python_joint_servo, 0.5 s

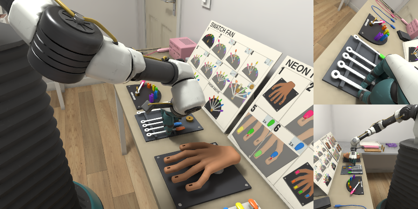R joints -20 63 79 112 -51 -83, 288 -498 803, 4 5 -100, 67 74 6, 0, tips 15 38 124, 16 56 126, 6 44 68, -9 40 60, -21 40 55. Torso joints 430. Base. Camera -253 -819 1299, 70 47 -54, 56 -83 0
arm.servo_j([-0.347, 1.095, 1.383, 1.954, -0.897, -1.456])
arm.gripper.move(0.000)
arm.move_thumb(0.015, 0.038, 0.124)
arm.move_index(0.016, 0.056, 0.126)
arm.move_middle(0.006, 0.044, 0.068)
arm.move_ring(-0.009, 0.040, 0.060)
arm.move_little(-0.021, 0.040, 0.055)
torso.move(0.430)
base.move(0.000, 0.000, 0.000)

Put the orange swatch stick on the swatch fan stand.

arm.servo_j([-0.415, 1.218, 1.513, 2.024, -0.836, -1.393])
arm.move_thumb(0.015, 0.046, 0.122)
arm.move_index(0.017, 0.048, 0.123)
arm.move_middle(0.006, 0.044, 0.065)
arm.move_ring(-0.010, 0.041, 0.058)
arm.move_little(-0.021, 0.040, 0.053)
